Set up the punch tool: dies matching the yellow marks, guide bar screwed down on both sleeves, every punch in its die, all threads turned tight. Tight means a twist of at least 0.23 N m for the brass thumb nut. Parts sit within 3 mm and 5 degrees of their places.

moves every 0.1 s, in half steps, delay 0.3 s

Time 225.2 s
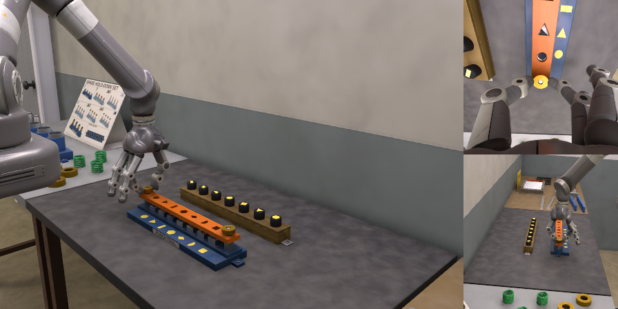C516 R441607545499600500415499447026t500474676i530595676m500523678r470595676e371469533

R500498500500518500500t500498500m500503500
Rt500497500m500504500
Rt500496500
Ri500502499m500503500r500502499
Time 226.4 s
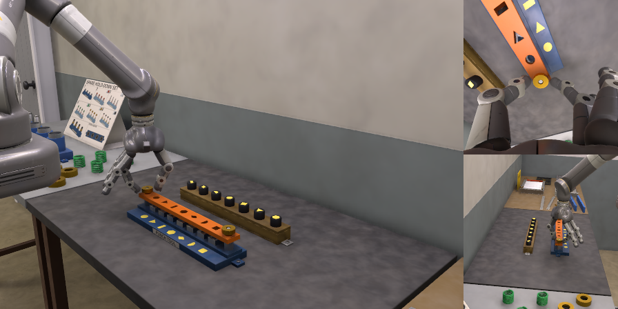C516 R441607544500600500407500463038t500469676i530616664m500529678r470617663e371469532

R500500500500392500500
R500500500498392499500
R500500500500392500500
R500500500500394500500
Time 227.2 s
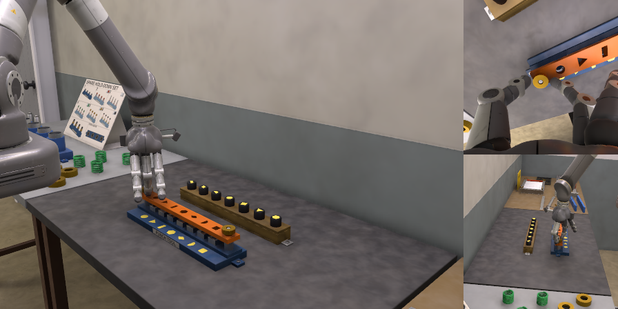C516 R441607544500600500545500411038t500469676i530625657m500529678r470624657e392455521

R500500500500394500500
R500500500500394500500
R500500500500392500500
R501500498499394502500
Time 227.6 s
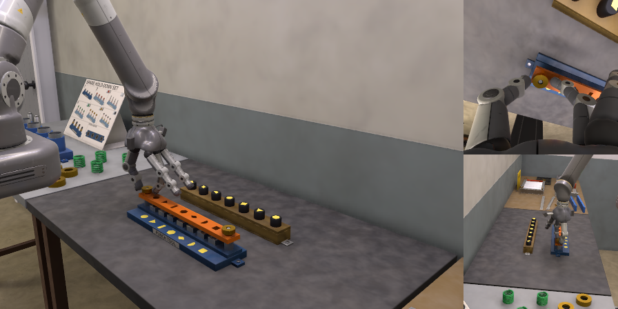C516 R441607544500600500596500473038t500469676i530625657m500529678r470624657e401452516

R501498498499394502500
R500500500500394500500
R500500500500394500500
R498500499499394502500
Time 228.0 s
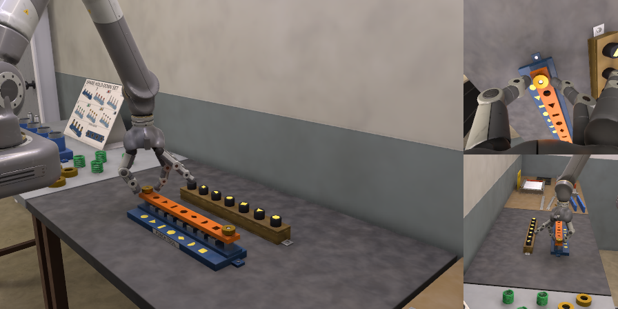C516 R441607544500600500585500553038t500469676i530625657m500529678r470624657e410450511

R500500500499394502500
R501500498500394500500
R501500498500394500500
R500500500500394500500
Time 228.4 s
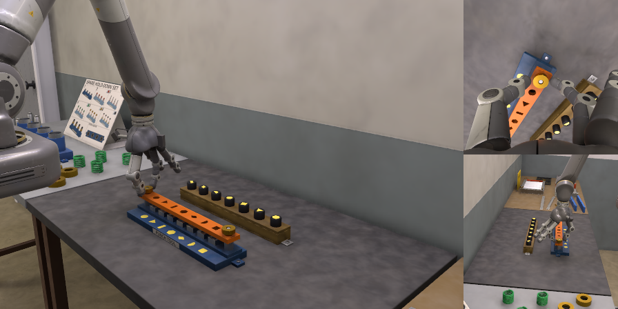C516 R441607544500600500518500598038t500469676i530625657m500529678r470624657e417450506

R500500500499394502500
R500500500499394502500
R500500500502392501500e528504482
R500500500501410503500t500506500m500494500
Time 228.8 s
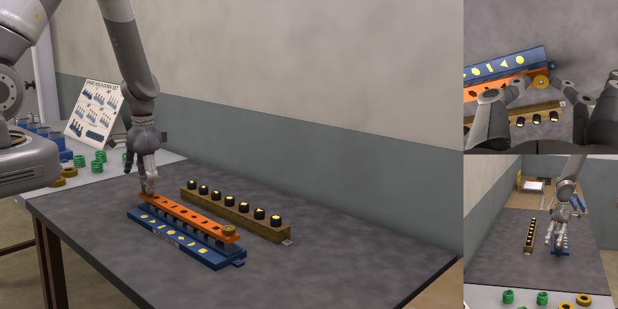C516 R441607544500600500440500580038t500469676i530625657m500529678r470624657e425450502

R500500500502442505500
R502502501502472505500m500494500
R503500499501490503500t500502500m500494500
R500500500t500505498i500499501m500490496r500499500
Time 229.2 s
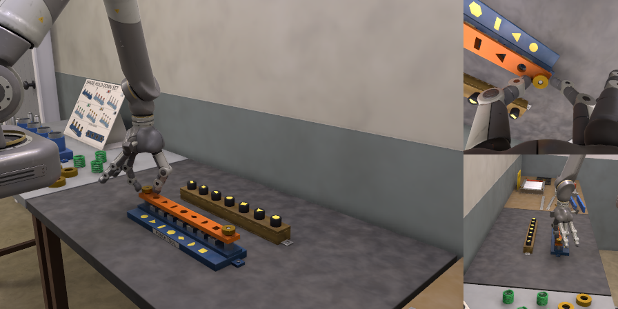C516 R441607544498600500401498516031t500472676i530625657m500526678r470624657e431452497

Rt500517494i500496503m500473489r500496503
Rt500527488i500492507m500461479r500493506
Rm500461480r500492506
R500500500500504500500t500526489i500492506m500461480r500492506
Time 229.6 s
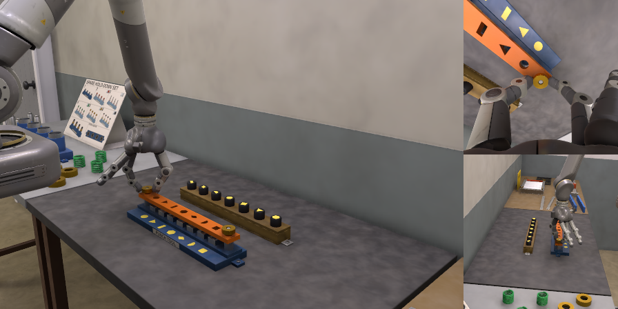C516 R441607544497600501401497511027t500473676i530625657m500523678r470623658e433452497

R500498500500522500500i500492506r500492506
R500498500500546500500i500492506m500461480r500492505
R500498500500572500500i500492505r500492505
R500498500500592500500i500493505r500492505
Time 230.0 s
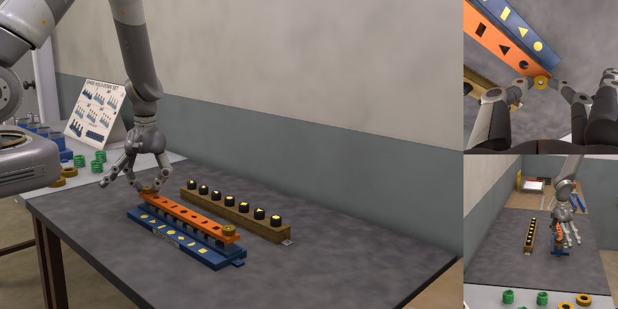C516 R441607544497600501401497515023t500476675i530615665m500522677r470614665e432452497

R500498500500602500500i500497502r500492505
R500498500500602500500i500496502r500492505
R500498500500602500500i500501499r500492504
R500498500500602500500
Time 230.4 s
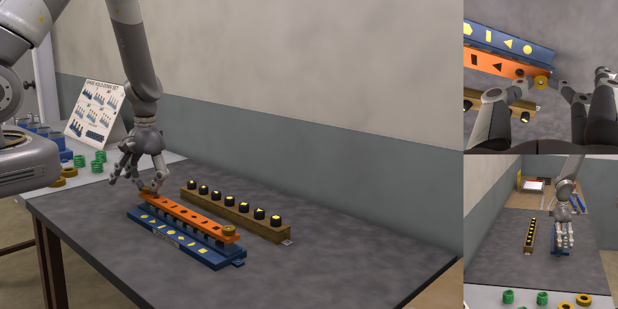C516 R441607544497600502427497568023t500476675i530607671m500522677r470606671e427450500

R500498500500602500500
R500498500500602500500r500497501
R500498500500602500500
R500498500498602499500
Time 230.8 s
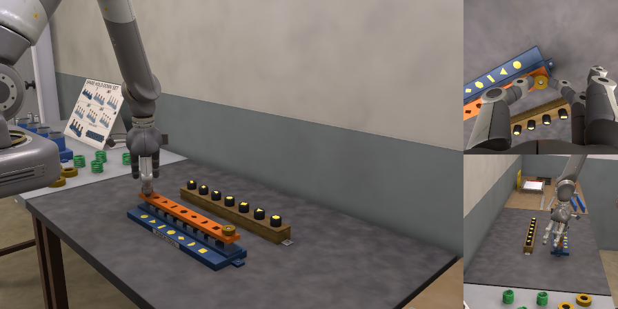C516 R441607544500600504497496600023t500476675i530602674m500522677r470597675e419449505

R500498500498602499500
R500498500500602500500
R500498500501602498500t500524490m500462481
R501498498500600500500
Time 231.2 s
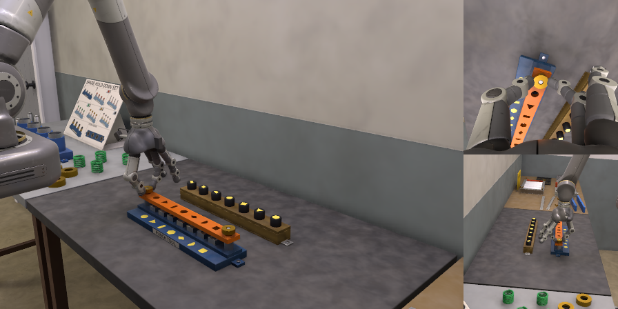C516 R441608544502600502576497565023t500476675i530603673m500522677r470595676e409450510

R500498500500588500500
R500498500500574500500e457512523
R501498498500558500500
R500498500498546499500m500464482
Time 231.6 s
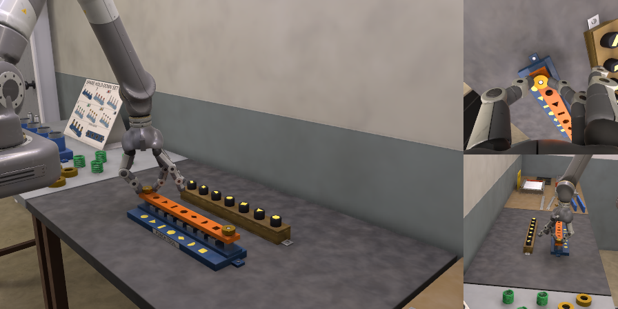C516 R441608545503600500600497497023t500476675i530603673m500522677r470595676e401452516

R500498500498540499500
R501498498500538500500
R501498498500538500500t500523491
R501498498500536500500m500465483
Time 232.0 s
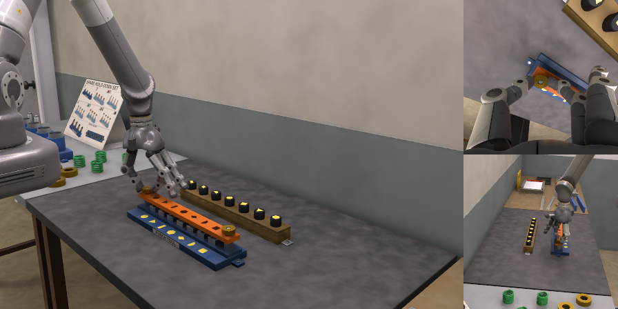C516 R441607545503600498593496463023t500476675i530603673m500521677r470595676e394454519

R500498500500528500500
R500498500500520500500
R500498500500516500500
R500498500500516500500
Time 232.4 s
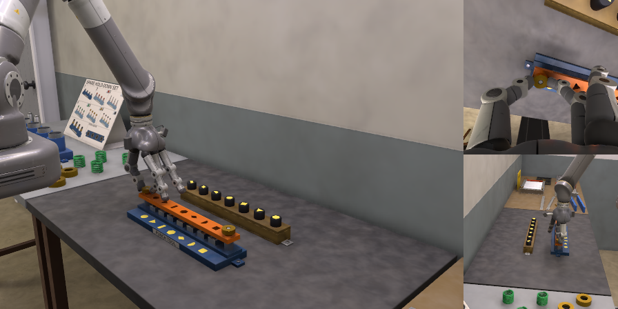C516 R441607544503600498580496441023t500475675i530603673m500521677r470595676e391455521

R500498500500516500500
R501498498500516500500
R500500500500498500500
hold
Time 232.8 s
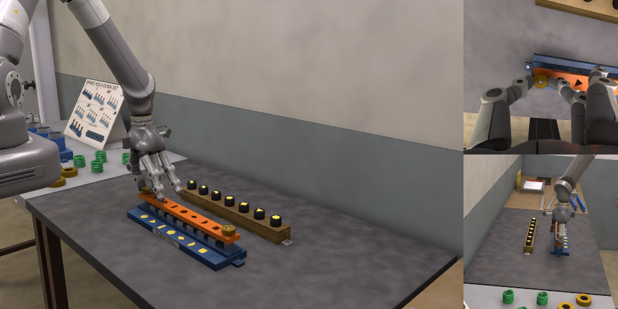C516 R441607545502600498574497433023t500475675i530603673m500522678r470595676e390456522

hold
hold
hold
R500500500500516500500
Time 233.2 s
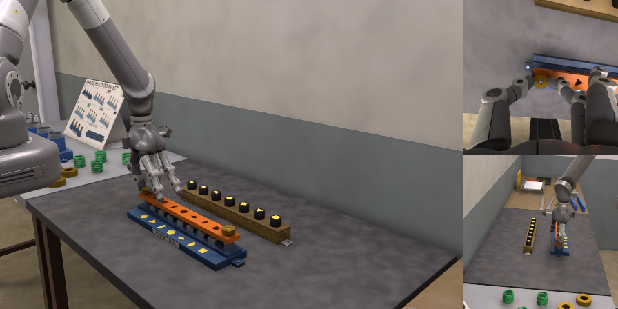C516 R441607545503600498575497434023t500476675i530603673m500522678r470595676e391456522

R500500500500530500500
R500500500500536500500t500523491m500466484
R500500500500540500500
R500500500500536500500
R500500500500528500500
